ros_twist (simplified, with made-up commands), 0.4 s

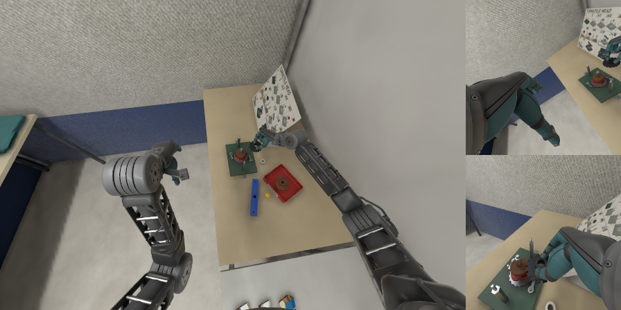R 615 -193 155, -5 47 -88, 99 11 1, 11, tips 15 27 124, 16 63 125, 7 44 63, -10 42 56. L 451 140 380, 0 0 -100, -100 0 0, 96, tips 15 12 123, 21 -106 124, 4 -106 125, -13 -107 122. Base. Head -9 63. Camera 223 -9 847, 45 -7 -89, -15 -99 0

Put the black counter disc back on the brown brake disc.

right_twist: {linear: {x: 0.012, y: 0.143, z: 0.025}, angular: {x: 0.00, y: 0.00, z: 0.44}}
right_gripper: {position: 0.000}
right_thumb: {thumb_x: 0.000, thumb_y: 0.000, thumb_z: 0.000}
right_index: {index_x: 0.000, index_y: 0.000, index_z: 0.000}
right_middle: {middle_x: 0.000, middle_y: 0.000, middle_z: 0.000}
right_ring: {ring_x: 0.000, ring_y: 0.000, ring_z: 0.000}
left_twist: {linear: {x: 0.000, y: 0.000, z: 0.000}, angular: {x: 0.00, y: 0.00, z: 0.00}}
left_gripper: {position: 0.096}
left_thumb: {thumb_x: 0.000, thumb_y: 0.000, thumb_z: 0.000}
left_index: {index_x: 0.000, index_y: 0.000, index_z: 0.000}
left_middle: {middle_x: 0.000, middle_y: 0.000, middle_z: 0.000}
left_ring: {ring_x: 0.000, ring_y: 0.000, ring_z: 0.000}
cmd_vel: {linear: {x: 0.000, y: 0.000}, angular: {z: 0.000}}
head: {pan: 0.00, tilt: 0.00}
